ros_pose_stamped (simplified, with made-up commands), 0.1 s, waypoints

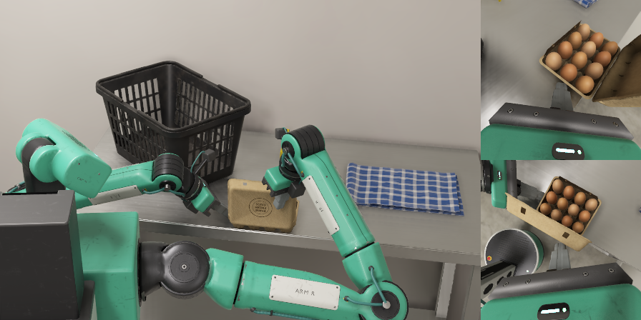R 324 -474 884, 35 17 -92, 45 -89 0, 0. L 453 -359 779, 23 -68 -70, -95 -31 -1, 0. Camera -1200 -262 1864, 87 -7 -49, -7 -100 1
right_pose: {position: {x: 0.3244, y: -0.4738, z: 0.8841}, orientation: {x: -0.954, y: -0.226, z: -0.193, w: 0.043}}
right_gripper: {position: 0.0000}
left_pose: {position: {x: 0.4533, y: -0.3593, z: 0.7791}, orientation: {x: 0.745, y: -0.544, z: 0.315, w: 0.224}}
left_gripper: {position: 0.0000}

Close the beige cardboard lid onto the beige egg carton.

right_pose: {position: {x: 0.3771, y: -0.4863, z: 0.8903}, orientation: {x: -0.956, y: -0.221, z: -0.188, w: 0.041}}
left_pose: {position: {x: 0.4529, y: -0.3594, z: 0.7791}, orientation: {x: 0.743, y: -0.544, z: 0.315, w: 0.230}}
